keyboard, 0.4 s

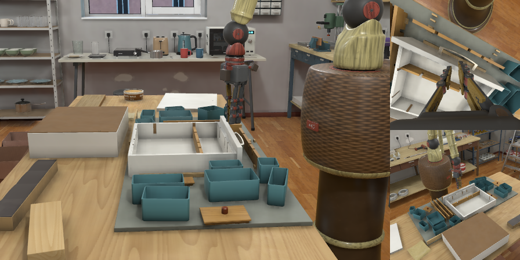R 127 365 1489, -2 100 0, 55 1 -84, 18. Base. Camera 509, 0 27 96, 100 0 0

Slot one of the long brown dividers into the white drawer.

> d21 f7 w2 q16
